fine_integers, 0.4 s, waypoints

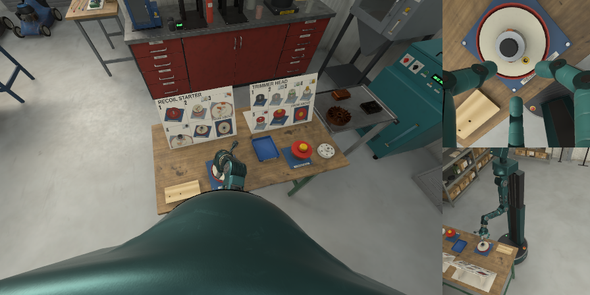R 451 21 146, 21 1 -98, -81 -56 -18, 51, tips 0 -34 153, 29 17 153, -30 17 153. Base. Camera 97 6 918, 52 4 -86, 9 -100 0
45134,2098,14578,-26703,14179,-2788,5129,0,-3398,15251,2915,1683,15252,-2962,1710,15259,0,0,0

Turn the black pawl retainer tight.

42605,2010,16931,-27547,10776,-4774,5184,0,-3411,15252,2902,1656,15282,-2996,1741,15178,5,0,1
